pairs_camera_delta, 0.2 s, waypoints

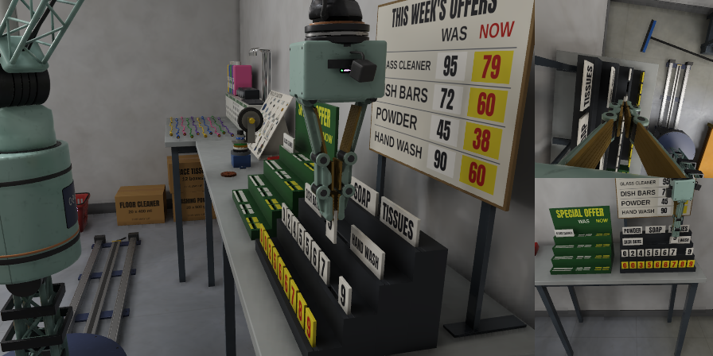R 100 40 671, 1 97 26, -98 7 -20, 4. Camera 1245, 0 -96 -26

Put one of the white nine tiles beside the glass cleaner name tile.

position x=-3 y=-27 z=+52 rotation rx=+0.3 ry=-0.2 rz=+0.5 grip=-4
